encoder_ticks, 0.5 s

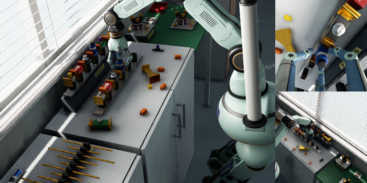R joints 3 31 83 1 58 -3, 551 -27 96, 0 0 -100, 100 0 0, 45, tips 0 -31 146, 27 16 146, -26 15 146. Torso joints 272. Base. Camera -125 1326 1002, 33 -74 -58, -93 -35 -9
2080,2406,2994,2055,2703,2012,45,0,-31,146,27,16,146,-26,15,146,272,0,0,2048

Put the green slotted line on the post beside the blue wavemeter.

2072,2378,2976,2053,2748,2011,46,0,-31,146,27,16,146,-28,16,146,272,0,0,2048
